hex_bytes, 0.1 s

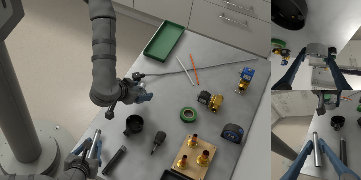R -101 1083 596, 18 52 84, 98 0 -21, 18. L 60 1057 809, 50 68 54, -72 -3 70, 60. Camera 1118, 3 79 61, 100 -4 0

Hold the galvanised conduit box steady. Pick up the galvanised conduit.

82A8017E6800800800FFF7DF7F17DD8828218CC995
